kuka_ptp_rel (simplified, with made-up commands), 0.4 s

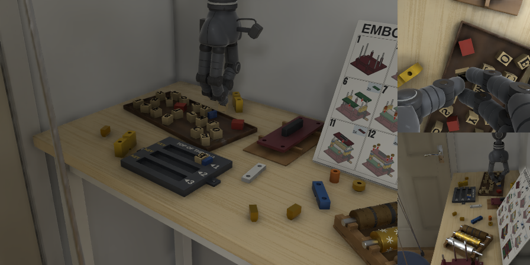R joints 80 27 -115 89 -60 -8 -14, 744 -131 74, -2 2 -100, -97 26 2, 0, tips 0 -10 175, 15 12 178, -15 3 176. Torso joints 894. Base. Camera -155 -378 423, 86 28 -43, 31 -95 -2

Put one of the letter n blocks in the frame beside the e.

PTP_REL {A1 -1.86, A2 3.85, A3 1.24, A4 12.31, A5 -1.96, A6 -7.83, A7 16.63}
